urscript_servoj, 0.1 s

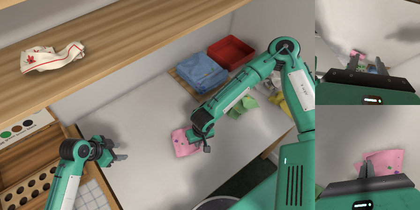R joints 109 24 -114 122 97 -68 107, 429 -50 26, 0 0 -100, 25 97 0, 2. L joints 78 66 -63 110 115 -81 -42, 526 263 160, 2 -57 -82, 100 5 -1, 50. Torso joints 473. Base. Camera 134 279 938, 52 -26 -81, -53 -84 -7
servoj([1.9081, 0.4208, -1.9831, 2.1342, 1.6966, -1.1795, 1.8758]) # right
rq_move(250) # right
servoj([1.3568, 1.1534, -1.0983, 1.9266, 2.0015, -1.4136, -0.7360]) # left
rq_move(140) # left
set_torso([0.473])
set_base([0.000, 0.000, 0.0000])

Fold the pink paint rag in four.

servoj([1.9072, 0.4339, -2.0000, 2.1402, 1.6864, -1.1699, 1.8590]) # right
rq_move(208) # right
servoj([1.3535, 1.1547, -1.0995, 1.9276, 1.9998, -1.4104, -0.7383]) # left
set_torso([0.475])
set_base([0.000, 0.000, 0.0005])
